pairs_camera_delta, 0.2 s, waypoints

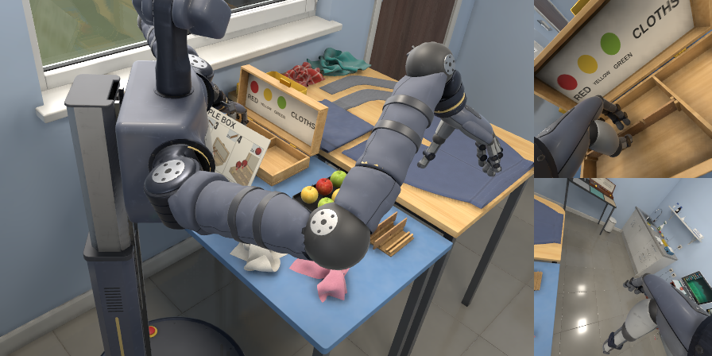R 343 -28 952, -7 80 60, 99 0 11, 96, tips 15 -12 123, 21 106 124, 4 106 125, -13 107 122, -28 104 102. L -108 -175 1909, 1 77 64, -73 44 -52, 15, tips 15 -32 124, 24 -62 126, 6 -62 126, -10 -40 66, -22 -40 59. Base. Camera 1061, 7 -80 -60

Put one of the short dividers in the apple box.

R: position x=+0 y=+0 z=+0 | L: position x=+1 y=-15 z=-11 rotation rx=+0.2 ry=-0.3 rz=+0.4 grip=+1 thumb thumb_x=+0 thumb_y=+0 thumb_z=+0 index index_x=+0 index_y=+0 index_z=+0 middle middle_x=+0 middle_y=+0 middle_z=+0 ring ring_x=+0 ring_y=+0 ring_z=-1 little little_x=+0 little_y=+0 little_z=+0 | base forward=+0 left=+0 turn_left=+0.0
